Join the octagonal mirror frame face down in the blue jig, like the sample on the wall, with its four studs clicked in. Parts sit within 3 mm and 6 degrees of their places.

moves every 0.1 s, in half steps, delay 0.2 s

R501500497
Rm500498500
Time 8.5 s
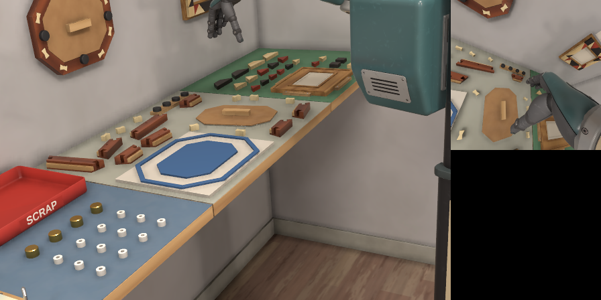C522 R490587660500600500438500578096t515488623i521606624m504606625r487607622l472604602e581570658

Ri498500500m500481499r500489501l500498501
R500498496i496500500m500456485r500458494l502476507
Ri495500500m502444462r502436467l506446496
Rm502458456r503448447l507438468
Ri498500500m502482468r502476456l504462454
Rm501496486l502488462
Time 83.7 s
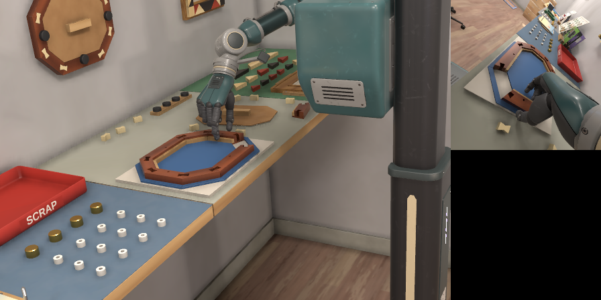C522 R484636615500600499450499413031t515515624i515579625m506543574r490540566l479539559e564567674

R568494555493548488500
R587500572487562487500
R593500580485570486500
R598500584483572487500
R598500584481572488500
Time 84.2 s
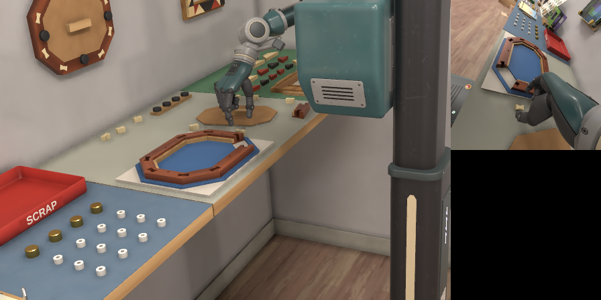C522 R500633629507599490419500441032t515514624i515579625m506543574r490540566l479539559e595568670

R601500584479572492500e644516413
R601500584481572495500
R595502578482568497500
R586506570483560499500
R563510551487544501500
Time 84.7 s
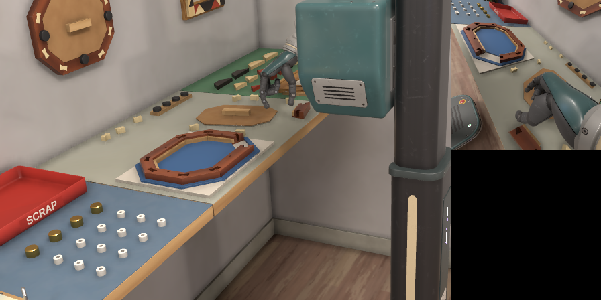C522 R527633651500595468400501504032t515514624i515579625m506543574r490540566l479539559e632571648

R537510531493528500500e530510461
R517506513497512499500e511506484
R502502503500504500500e504502495
R499500498
hold
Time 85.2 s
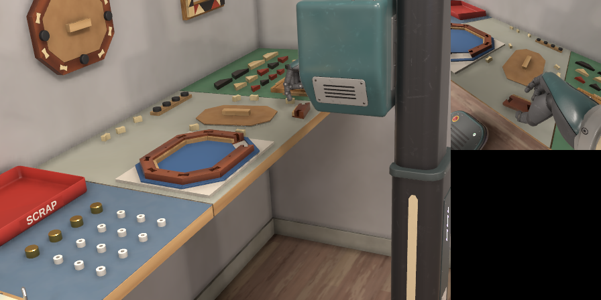C522 R539635661489592461406503533032t515514624i515579625m506543574r490540566l479539559e639572639

R498500497
R495508491
R493518488
R494526490
R496528493t500504500i500497500
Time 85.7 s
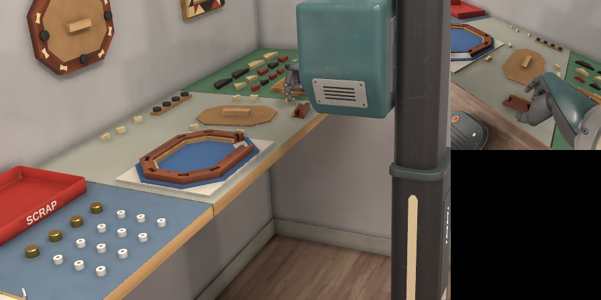C522 R538636660489592462406502533032t515514624i515579625m506543574r490540566l479539559e639572639

R498522497t500506500i500495500
R498514497i500495500
Rt500504500i500495500
Rt500504500i500495500
Ri500495500
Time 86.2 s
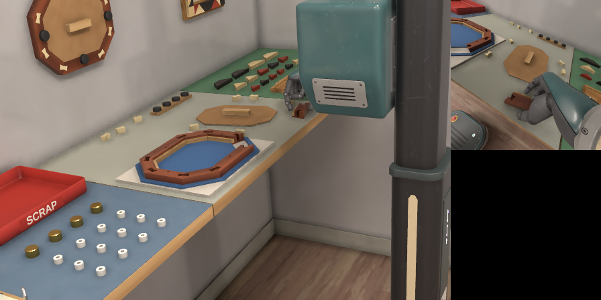C522 R538641659489592462406503533024t515520624i515575625m506543574r490540566l479539559e638571641

R501500497t500504500i500495500
Rt501500500i500499500
Rt501505499i501494499l500500499
Rt501511497i502489497m500500497r500500497l501500497
Rt501514497i502486496
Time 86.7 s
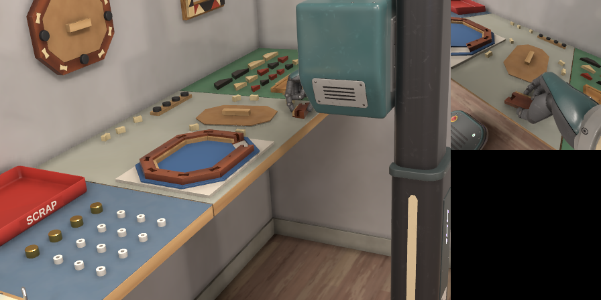C522 R538642659489592462406502533020t515522625i515571626m506543574r490540566l479539559e638571641

Rm500500497r500500497
Rt501514497i501486497m500500497r500500497l501500497
R496498498m500500497
Ri501487497m500500497r500500497
Rm500500497r500500497l500500498
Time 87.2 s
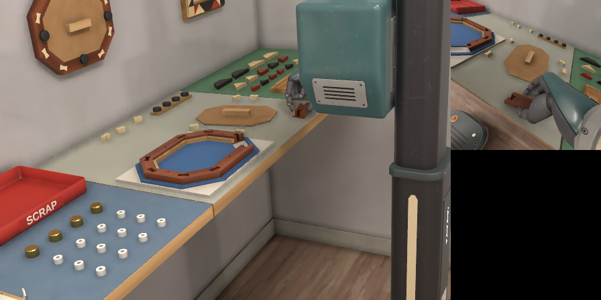C522 R538642659489592462406503533018t515523624i516569625m507544570r490540561l479539555e638571641

hold
Rm500500497r499501498l500501498
hold
R499492498
R499480498m500501498r500501499l500501499
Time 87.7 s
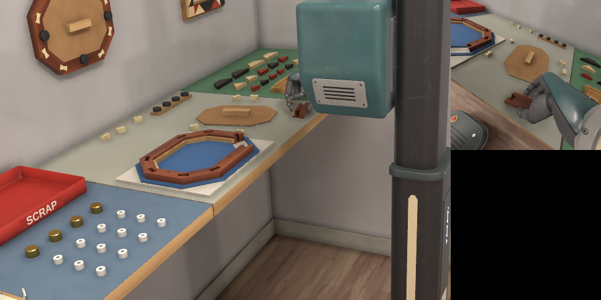C522 R538641659489592462406503533018t515523624i515569625m507544565r490540558l479540552e638571641

R492464491500498500500
R483448475501492502500
R464450451502486503500r500501499l500501499e497502506
R447468427500478504500e479506527
R433486410500472504500
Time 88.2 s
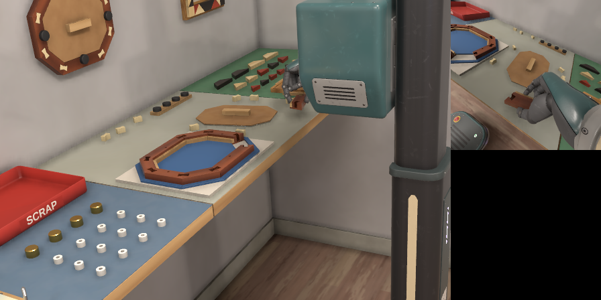C522 R534632654490592462404501528018t515523624i515569625m507545563r490541557l478541551e638571641

R427496399500470507500r499502499
R424500394500468507500
R424500391500468507500
R424500394500468507500
R425500393500468507500
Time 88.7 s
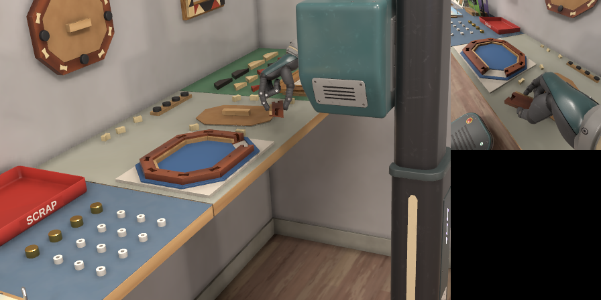C522 R515630628496591460400495500018t515523624i515569625m507545563r489543556l478542551e620569658

R429500400500470507500
R439504413500474507500e382496544
R458508437499482505500e409494526
R478510462499490503500e452500512
R492508482499496503500e476504503
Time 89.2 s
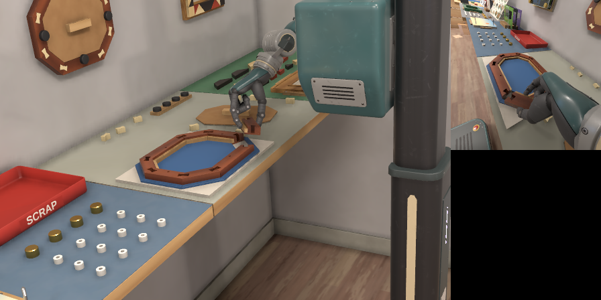C522 R498631605501591459404490475018t515523624i515569625m507545563r489543556l478542550e588568672

Re496500500
hold
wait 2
R500502496
R500506496501500502500
R500512496
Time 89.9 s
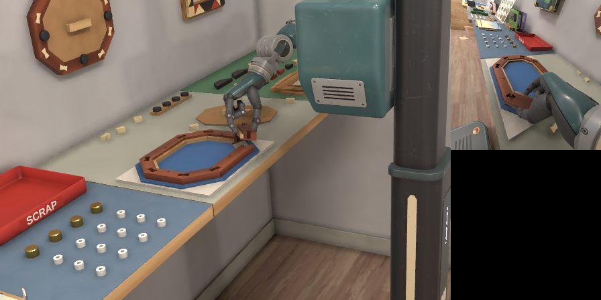C522 R496633603501591458404489474018t515523624i515569625m507545563r489543556l478542550e585569673

R500516496t500514497
R497516495
R491514493
R489508493
R490504494
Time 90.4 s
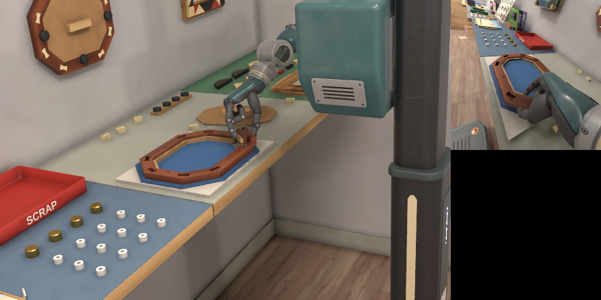C522 R496636602500591458404488474018t514523624i515569625m507545563r489543556l478542550e582570673

R495506496
R498508497
R502506499
R504502500
R506502499501500497500
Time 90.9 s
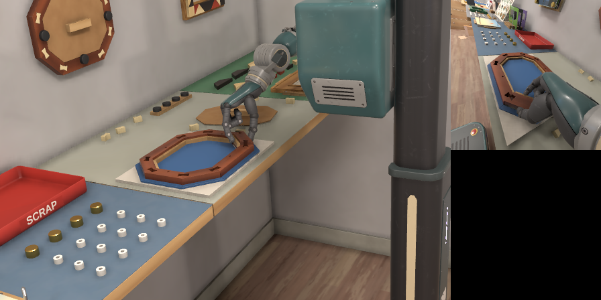C522 R494638602500591458404488474018t515523624i515569625m507545563r489543556l478542551e580571673

R503502498503500494500
R500504496504498486500
R495506496506500483500
R495504496504500486500
R497500495503500494500
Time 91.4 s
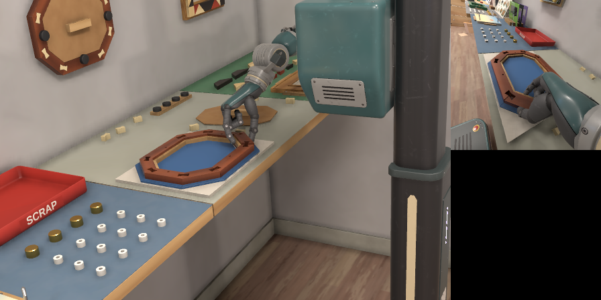C522 R495639602507591460404495473018t515524624i515570625m507545563r489543556l478542550e577570674

R498500497501500497500
hold
hold
R500498496
hold
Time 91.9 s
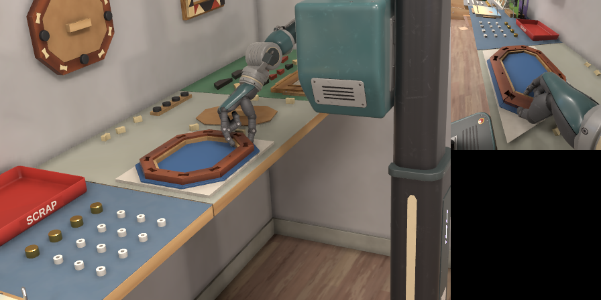C522 R494639602511591461404500473018t515524624i515570625m507545563r489543556l478542550e575570674

Rt500510498i502489498
Rt500503499i501496499
Rt500499500i500501500
Rt500499500
Rt500499500i500502500
Rt500498500i500503500
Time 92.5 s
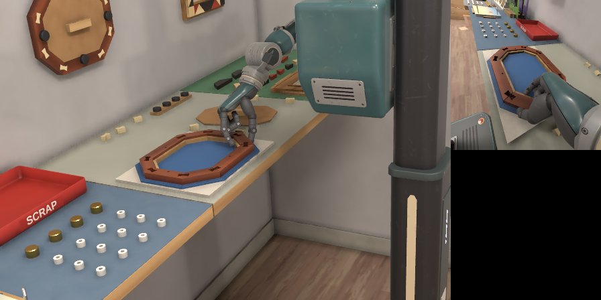C522 R494639602511591461404500473021t515522624i515571625m507545563r489543556l478542550e575570674

Rt500495500i500505500m500500502r500499501l500499501
Rm500499506l501497503
Rt500497500r500498506l500499504
Rm500500506r500499504l500499503
Rm500500506r500499507l501500506
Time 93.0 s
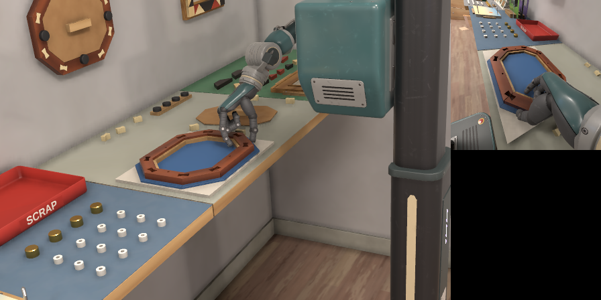C522 R494639602511591461404500473028t515517624i515576625m507544568r490542558l478540553e575570674

Rr500499505
R501498497r500499505
Rr500500502
Rm500500501r500500501l500500501
hold
hold
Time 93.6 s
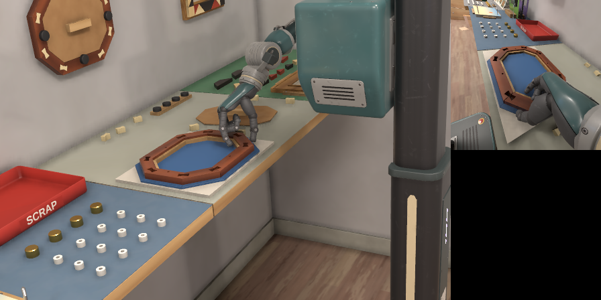C522 R494639602511591461404500473028t515517624i515576625m507543574r490540566l479539560e575570674

hold
hold
R501500495
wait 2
R501500497
hold
R501498497t500503500i500497500
R501488497
R502476499t501508499i501493499m500500498r500500498l500500499
R502470508503502501500t501500500i500499500m499500500r501500500l500499500
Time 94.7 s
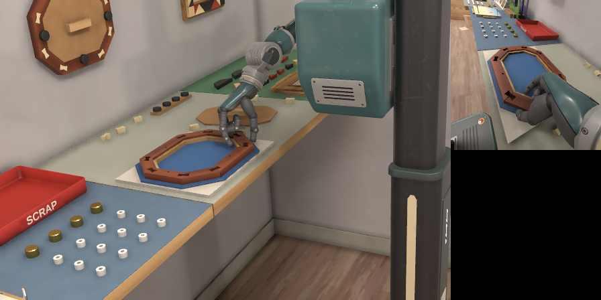C522 R494638602511591461404500473025t515519624i515574625m507543574r490540566l479539560e575569674

R505470525504506500500t500505499i500495499m500500499r500500499
R509480555506512503500t499499501i499501501m500500501r500500501l501500501
R515492584509518504500t500503500i500497500l501500500
R519498607514524504500t500499501i500502501
R519500619515526503500t500499500i500501500
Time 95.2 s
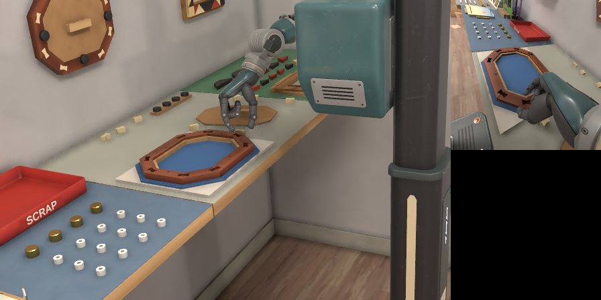C522 R496633614506593465402500482020t515522624i515571625m506543574r490540566l479539560e587568672

R518500624515526503500
R518498624517526501500
R519498623517526501500
R519500623516528500500
R519500623518528499500
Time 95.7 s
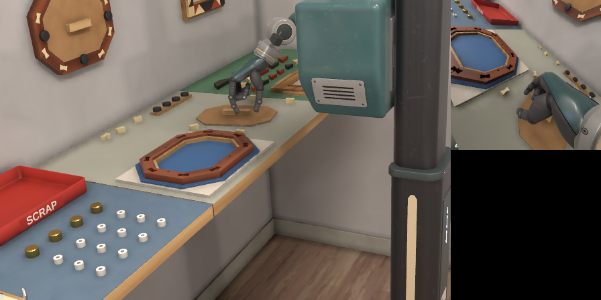C522 R501633648497598478400498506021t515521624i515572626m506543574r490540566l479539560e606568666

R518498624518526499500
R518498624517526497500
R517500623517526497500
R516502614517526497500
R513504601514524496500
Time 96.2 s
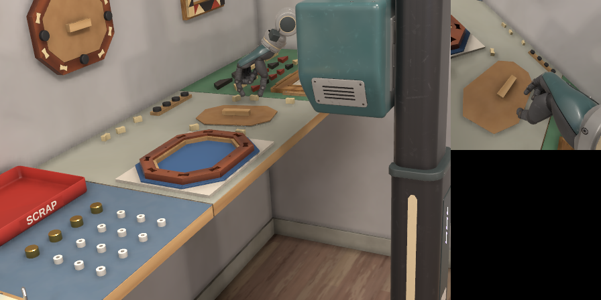C522 R506633683496600493405498530021t515521624i515572626m506543574r490540566l479539560e610568664

R509506574511516496500
R506508545508510498500
R504504519
hold
hold
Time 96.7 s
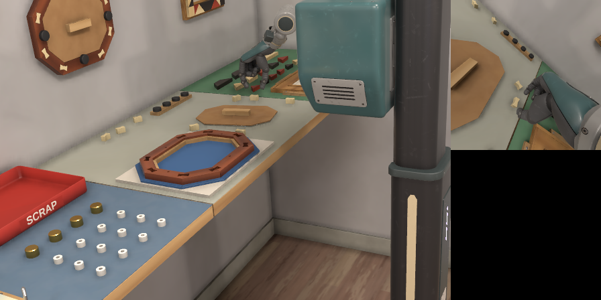C522 R508635701498600502410497542021t515521624i515572626m506543574r490540566l479539560e608568666

hold
hold
hold
R498508492500494500500
R495518487500490500500
R495526487500490500500
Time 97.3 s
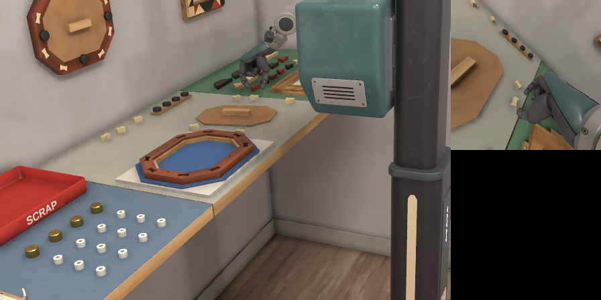C522 R508636701498600502408497540021t515521624i515572626m506543574r490540566l479539560e608568666

R498526489500492500500t500503500i500497500
R500522493t500505500i500495500
R500514496i500495500
R501506497t500504500i500494500
Rt500504500i500494500
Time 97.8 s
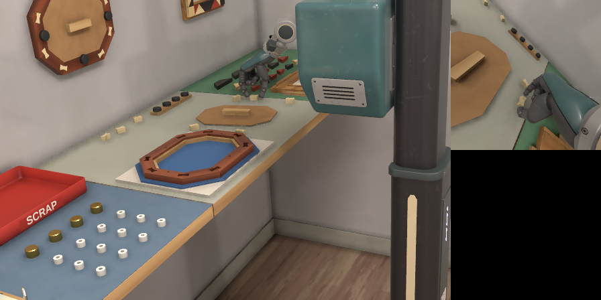C522 R507641699497600502407497536015t515525624i515568626m506543574r490540566l479539560e606569666

Rt500504500i500494500
Rt500501500
Rt500503499i500495498
Rt500508498i501491497m500500497r500500497l500500498
R500496496t501509497l501500497
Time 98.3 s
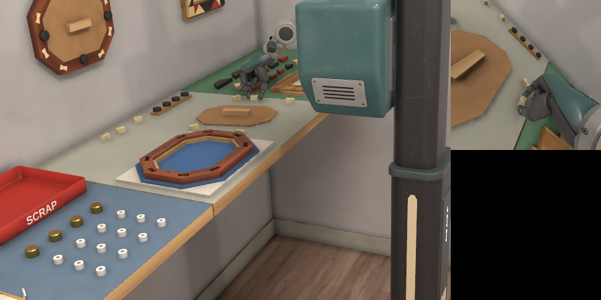C522 R507642699497600502407497536011t515527625i515563626m506543574r490540566l479539560e606569666

R499486494t501510498m500500497r500500497
R496472489m500500497r500500497l501501497
R489456469501498502500m500500497r500500497
R479448445500494500500i501492498m500500497l500500498
R467460417500492500500m500500497r500500497l500500498
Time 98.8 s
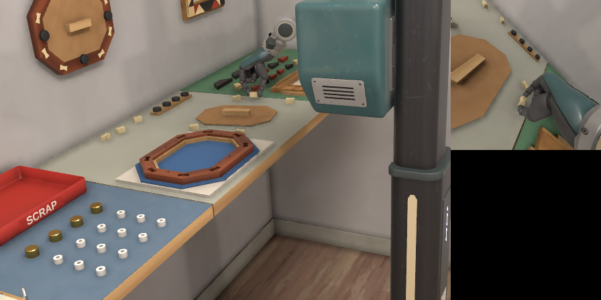C522 R506637697497600502407497535010t515528624i515562625m507544570r490540561l479540555e607569666

R458482397500490500500
R454496390500490500500m500500497r500501497l500501498
R453498389499490498500
R454498388499490498500m500500497l500501498
R454500388500490500500e442498520
